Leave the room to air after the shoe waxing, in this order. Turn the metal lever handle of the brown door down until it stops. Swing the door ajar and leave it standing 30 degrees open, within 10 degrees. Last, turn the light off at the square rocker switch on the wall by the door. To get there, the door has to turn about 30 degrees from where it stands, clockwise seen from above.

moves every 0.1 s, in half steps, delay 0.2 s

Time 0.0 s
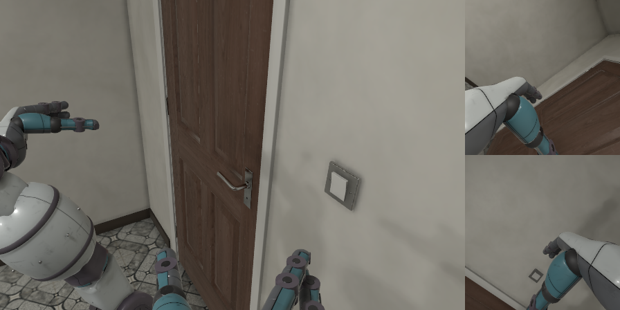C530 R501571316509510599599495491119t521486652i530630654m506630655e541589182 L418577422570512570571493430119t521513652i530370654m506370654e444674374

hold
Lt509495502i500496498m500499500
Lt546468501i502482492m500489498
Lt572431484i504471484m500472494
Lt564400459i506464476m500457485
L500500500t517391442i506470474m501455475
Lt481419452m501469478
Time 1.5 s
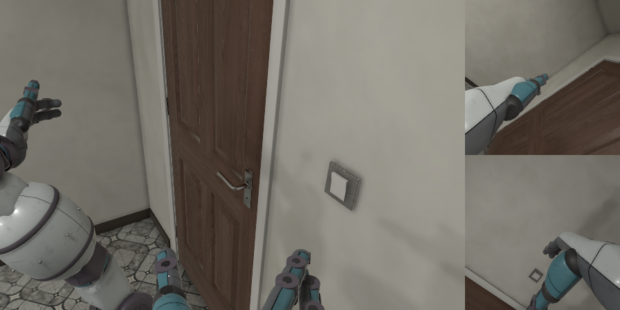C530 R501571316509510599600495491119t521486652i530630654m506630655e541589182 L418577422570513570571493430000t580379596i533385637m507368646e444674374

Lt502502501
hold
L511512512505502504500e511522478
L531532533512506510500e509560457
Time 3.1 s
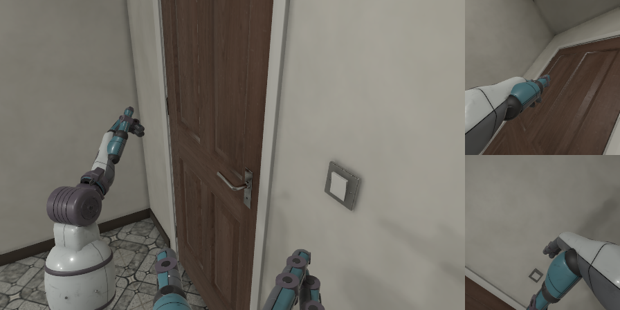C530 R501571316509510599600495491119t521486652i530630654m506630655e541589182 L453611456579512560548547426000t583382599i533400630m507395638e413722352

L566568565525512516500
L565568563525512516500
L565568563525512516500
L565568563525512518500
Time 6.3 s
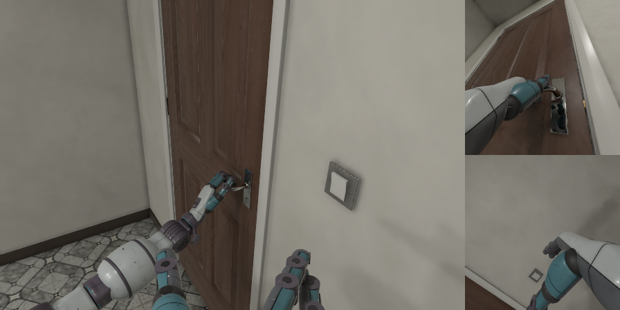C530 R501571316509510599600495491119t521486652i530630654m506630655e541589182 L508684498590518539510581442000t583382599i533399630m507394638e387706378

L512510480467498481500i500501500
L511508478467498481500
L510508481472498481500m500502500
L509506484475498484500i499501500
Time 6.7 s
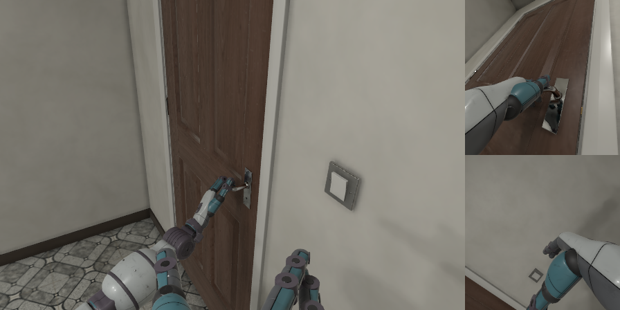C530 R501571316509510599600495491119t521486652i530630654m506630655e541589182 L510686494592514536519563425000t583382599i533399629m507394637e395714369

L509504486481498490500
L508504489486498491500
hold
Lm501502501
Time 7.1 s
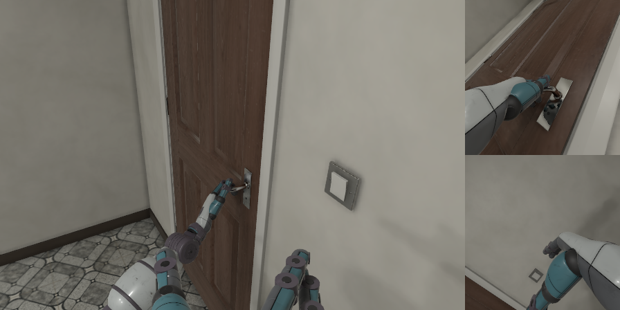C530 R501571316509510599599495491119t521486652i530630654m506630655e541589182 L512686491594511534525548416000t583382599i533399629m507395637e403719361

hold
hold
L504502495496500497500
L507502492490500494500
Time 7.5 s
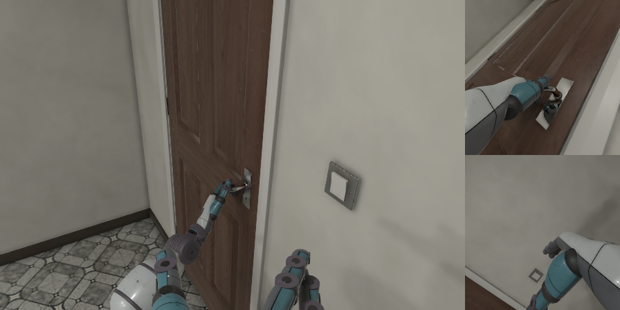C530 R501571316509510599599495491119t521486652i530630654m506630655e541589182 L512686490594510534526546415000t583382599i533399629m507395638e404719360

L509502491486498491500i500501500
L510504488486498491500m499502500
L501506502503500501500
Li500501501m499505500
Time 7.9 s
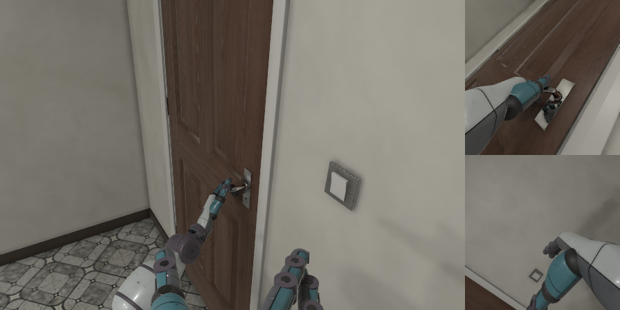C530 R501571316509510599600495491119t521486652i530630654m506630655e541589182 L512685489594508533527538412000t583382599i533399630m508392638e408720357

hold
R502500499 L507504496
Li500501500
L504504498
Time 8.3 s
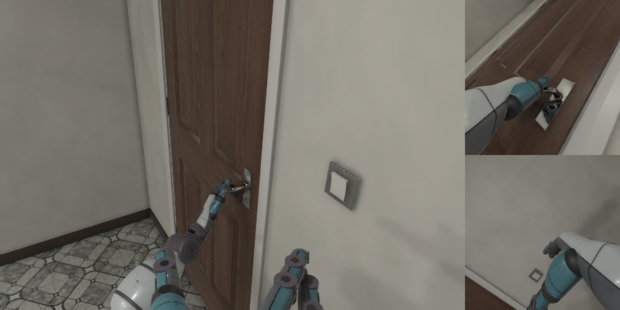C530 R501571316509510599599495491119t521486652i530630654m506630655e541589182 L512686490594509533526542413000t583382599i533400630m507395638e405719359

R501500502 L497506495497498499500m499503499
L487506489i500501499
L475506482499502498500
L457506475499504498500
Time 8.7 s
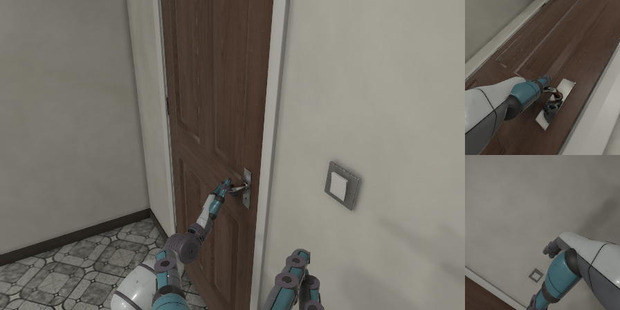C530 R501571316509510599600495491119t521486652i530630654m506630655e541589182 L511686489594509533526541413000t583382599i533400630m507395637e405720358

L439506471501508497500
L426508467504512500500
L414508471511512503500m500502500
R498500501 L410506475514514506500i500499500m500502501
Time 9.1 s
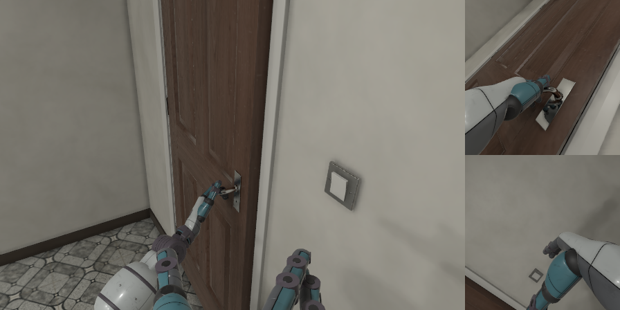C530 R502571316509510599600496491119t521486652i530630654m506630655e541590181 L499686484596510527520543412000t583382599i533400630m507396637e386723360

L410504480519514506500
L413504485522516507500m500500501
L417504489524516507500e351402556
L416500495530516509500i500501500
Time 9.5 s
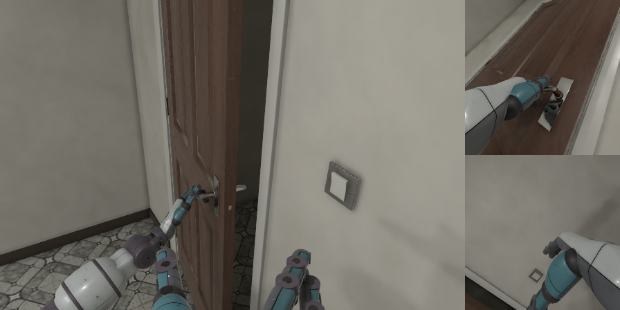C530 R501571316509510599600495491119t521486652i530630654m506630655e541590182 L481686480597512520510555417000t583382598i533399630m507396638e351713370

L412500497532516510500
L410496500532516510500m500500499
L409496503533516507500
L410494505535518506500t501500500i499501500
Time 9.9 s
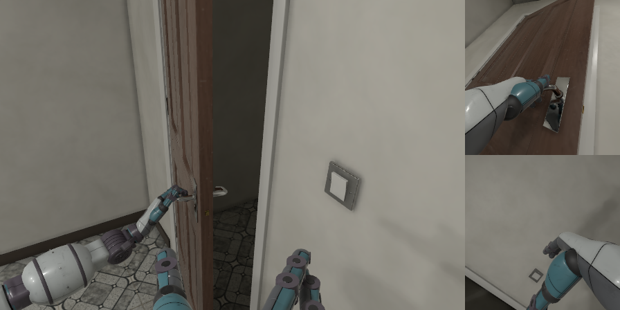C530 R501571316509510599600495491119t521486652i530630654m506630655e541590182 L463686479598515513498573431000t583382598i534399630m507396638e328692379

L409494507535518506500m500499500
L407494508532518506500
L407492508530518505500t500501500
L413492507522516504500t501501500
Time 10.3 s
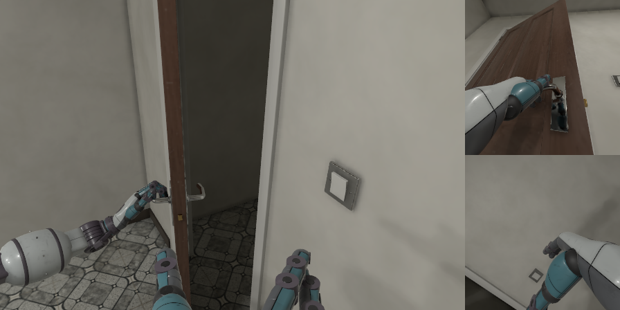C530 R501571316509510599600495491119t521486652i530630654m506630655e541590182 L444684480598518506487587452000t584382598i533399630m507395637e318676383

L421496505516514501500t500501500
L437498504511512499500
L450500504507510501500t500501501i500501500
L465502503503508501500
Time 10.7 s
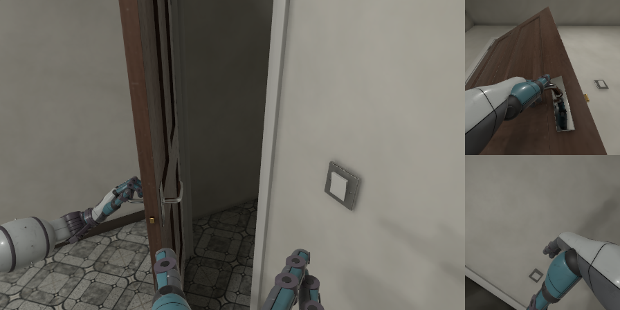C530 R501571316509510599600495491119t521486652i530630654m506630655e541590182 L427682481598518499482592466000t583382597i533400630m507395637e315668385

L476502501501506502500
L488502499500504500500
hold
L500504500
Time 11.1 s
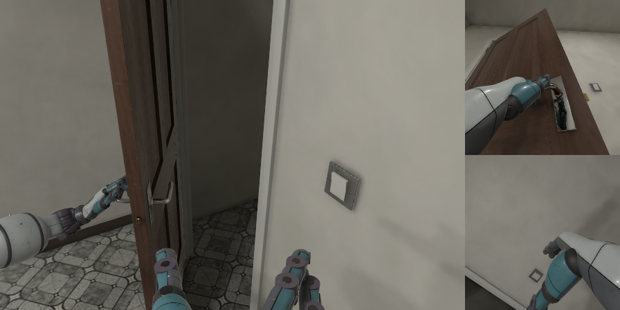C530 R501571316509510599600495491119t521486652i530630654m506630655e541590182 L422682481598519495481593468000t584382598i533400630m507395637e315666385

Li501500500
R502502504
R507512521495500496500 L500500500t500500501
R513526545488500490500 L503496501
R522540572481498485500 L503492501t500500501
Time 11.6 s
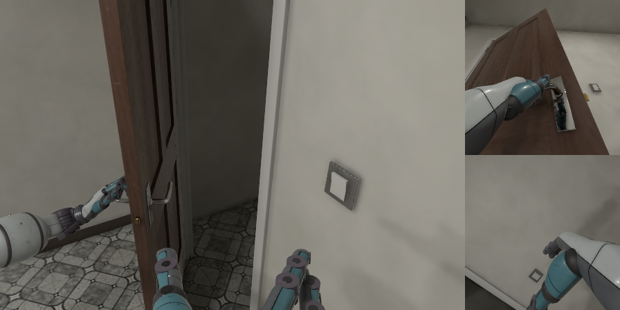C530 R502572317509511599599494491119t521486652i530630654m506630655e541590183 L421682481598519495481593467000t584383598i534400630m507395637e315666385

R528550587476498481500e504498554 L503488501i499500500
R531554592475498479500e501494558 L503484501
R530552591474498477500 L503476501t499500500
R531552592472498476500 L502470499t500500499
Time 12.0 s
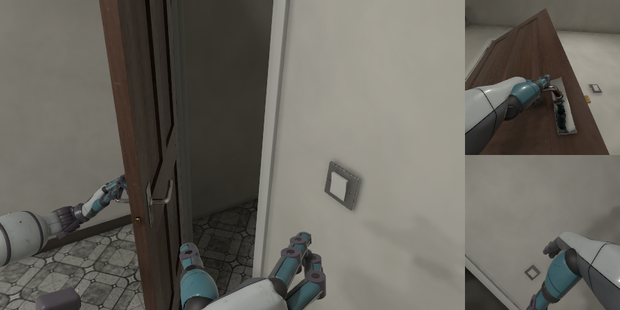C530 R507582334511525596598481494119t521486652i530630654m506630655e542589194 L422680481598519495481593468000t584383599i533400630m507395637e314664385

R533552591472498476500 L500466500
R533550591472498476500 L496464500
R533548589471498475500e486480564 L491460500
R531544585471498475500 L483458498
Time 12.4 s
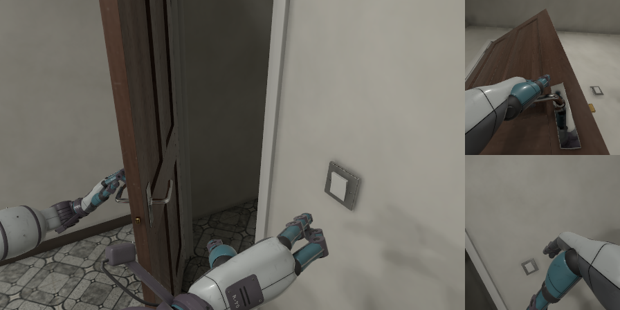C530 R514593353515542589593464502119t521486652i530630654m506630655e541588207 L422673481598519495481593468000t584383598i533400630m507395637e312660385

R530540579471498475500 L472458499
R530538574471498475500 L459464499
R532536574471498475500 L450470499
R530532570471498475500 L442480501
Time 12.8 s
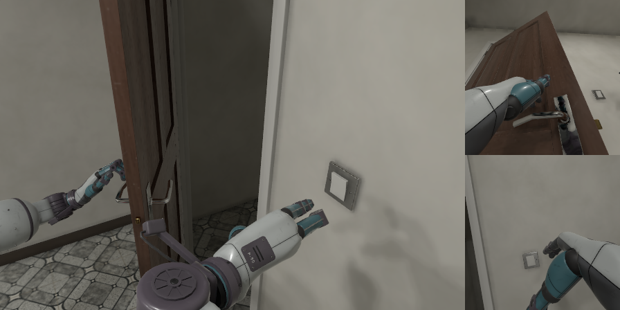C530 R521603369523557579585449513119t521486652i530630654m506630655e537584221 L416664481598519495481593468000t584383598i533400630m507395637e307656383

R528530566471498475500e470470559 L439488500
R528526562471498475500e469472557 L445494499
R528524558471498475500e469478557 L459496499
R529522555471498475500e468480555 L478500501
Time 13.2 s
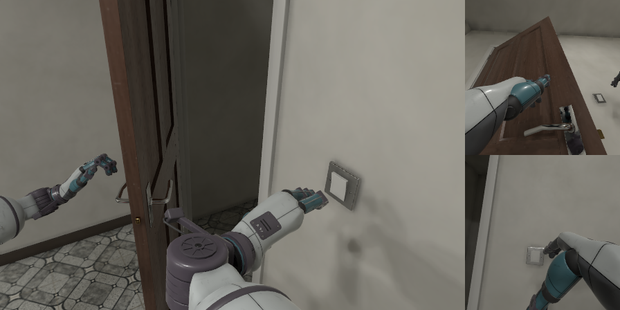C530 R528610383533568566574439526119t521486652i530630654m506630655e532579233 L404661481598519496481593468000t584383598i533400630m507395637e302657379

R529520550472498476500
R529516546472498476500 L500500500
R526512541474498477500
R527510538480500483500
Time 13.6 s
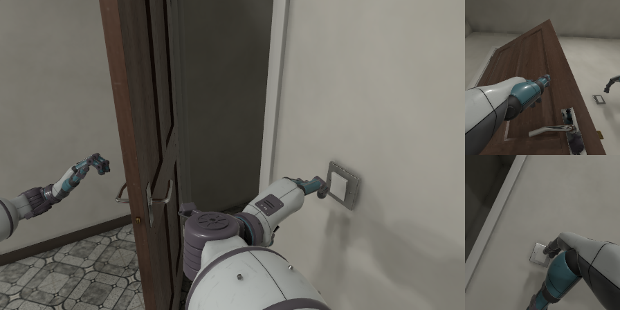C530 R534615393544574551563434541119t521486652i530630654m506630655e525575244 L402661481598519495481593468000t584383598i533400630m507395637e301657379

R532510535487500489500
R534508530
R529506521
R517502511
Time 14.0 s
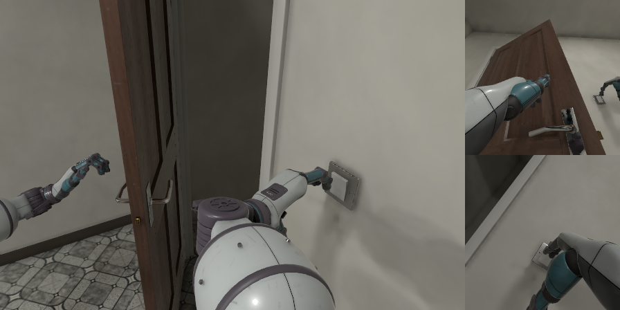C530 R541617400551575543556433549119t521486652i530630654m506630655e521575251 L402661481598519495481593468000t584383598i533400630m507395637e301657379

R506498503
hold
hold
hold
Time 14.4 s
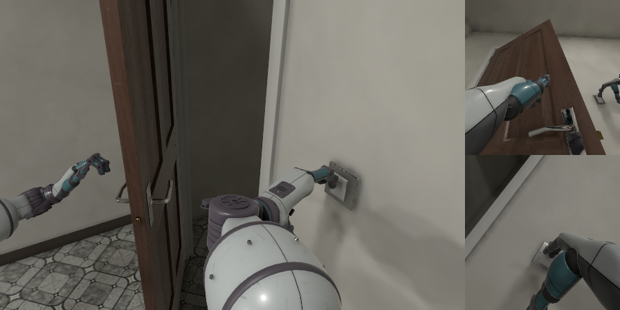C530 R543617402551574544556433548119t521486652i530630654m506630655e522576252 L401661481598519495481593468000t584383598i533400630m507395637e301657379

R504500503
R506500503
R509500504
R510500506
R510500506
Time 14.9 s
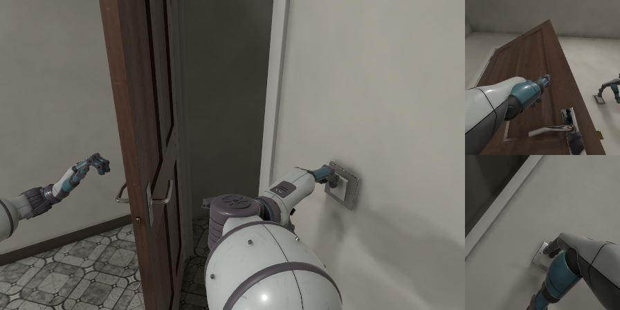C530 R544617402551574544556433548119t521486652i530630654m506630655e522577252 L402661481598519495481593468000t584383598i533400630m507395637e301657379

R510500506
R510500506
R510500506
R510502506 L500500500
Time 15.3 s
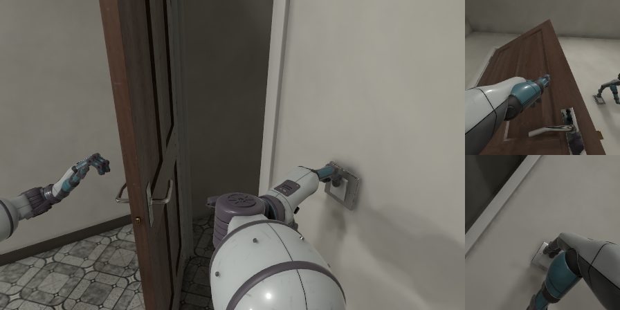C530 R546617403551574544556433548119t521486652i530630654m506629655e522577253 L402661481598519495481593468000t584383598i533400630m507395637e301657379

R500502500m500502500
Rm500504500
hold
hold
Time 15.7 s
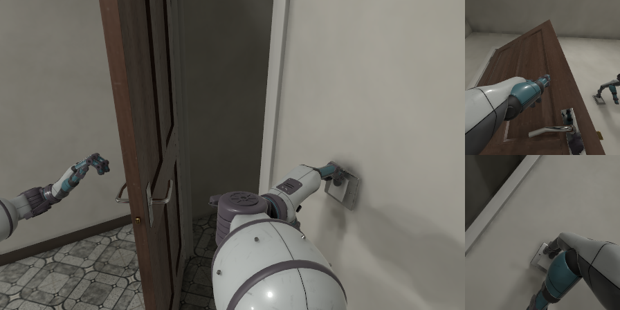C530 R546617404551574544556433548119t521486652i530630654m506629655e522578253 L401661481598519495481593468000t584383598i533400630m507395637e301657379

hold
Rm500503500
R494502494
R477506474
R463510447498500501500m500501500
R465516421m500499500
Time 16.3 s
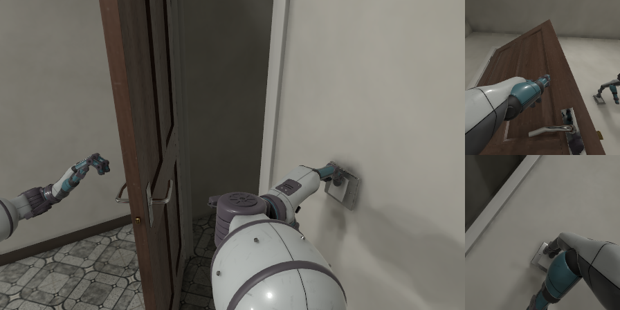C530 R545617403551574544556433548119t521486652i530630654m506632655e522577252 L402661481598519495481593468000t584383598i533400630m507395637e301657379

R477520413m500498500
R491520423
R499518446
R500512475
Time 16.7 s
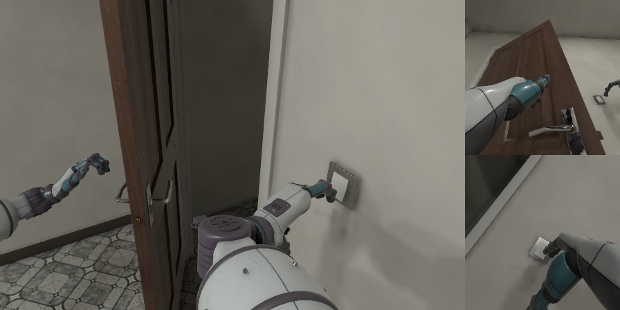C530 R539620387551574544556433548119t521486652i530630654m506631655e527575239 L401661481598519495481593468000t584383598i533400630m507395637e301657379

R501504493
hold
hold
hold
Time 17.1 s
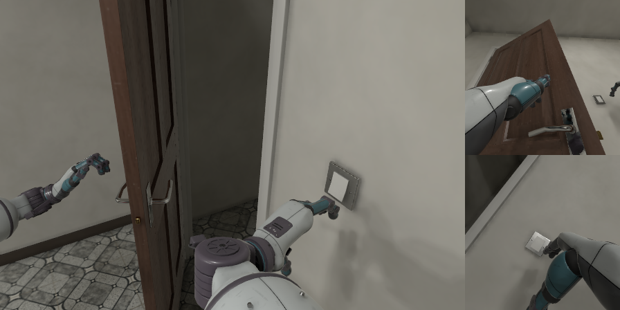C530 R539622382551574544556433548119t521486652i530630654m506630655e528575236 L402661481598519495481593468000t584383598i533400630m507395637e301657379

hold
hold
hold
hold
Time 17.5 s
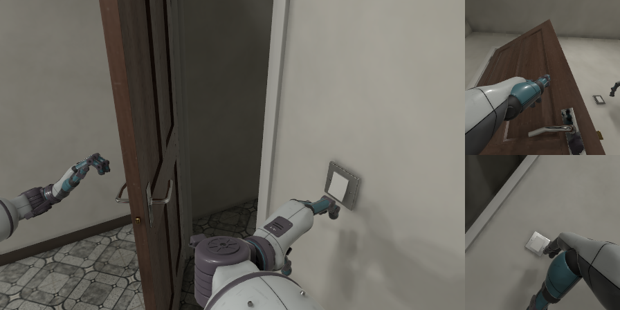C530 R539622382551575543557433549119t521486652i530630654m506630655e528575236 L402661481598519495481593468000t584383598i533400630m507395637e301657379

L500500500
hold
hold
hold
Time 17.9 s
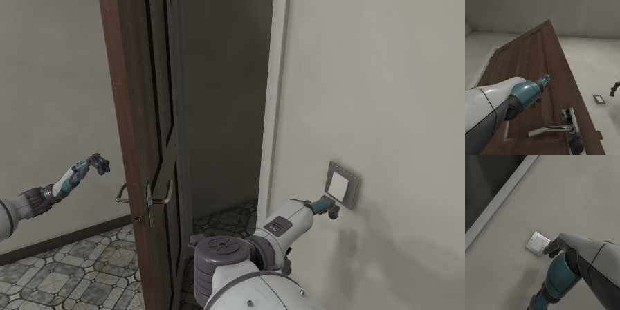C530 R539622382551575543557433549119t521486652i530630654m506630655e528575236 L402661481598519495481593468000t584383598i533400630m507395637e301657379

hold
hold
hold
hold
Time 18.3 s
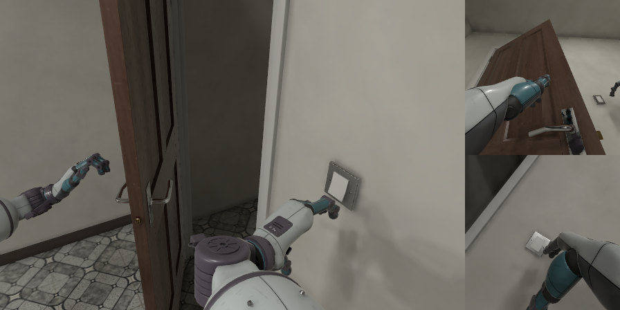C530 R539622382551575543557433549119t521486652i530630654m506630655e528575236 L402661481598519495481593468000t584383598i533400630m507395637e301657379

done
